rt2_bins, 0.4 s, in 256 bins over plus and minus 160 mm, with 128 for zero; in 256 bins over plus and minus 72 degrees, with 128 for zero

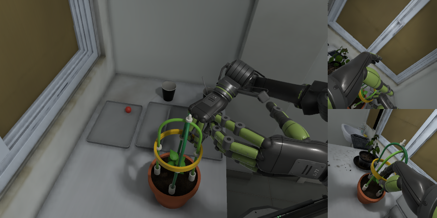R 477 -183 247, 21 28 -94, 86 40 32, 1, tips 17 47 121, 22 64 128, 4 63 124, -10 38 59, -21 37 54. L 471 -39 497, 25 -96 -10, -97 -25 -5, 96, tips 15 12 123, 21 -106 124, 4 -106 125, -13 -107 122, -28 -104 102. Base. Camera 668 223 781, -14 -71 -69, -99 15 4

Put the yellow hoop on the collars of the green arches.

0 128 128 128 128 128 128 20 126 84 132 130 162 128 130 161 128 128 130 133 127 130 131 128 128 128 128 128 128 0 128 128 128 128 128 128 128 128 128 128 128 128 128 128 128 128 128 128
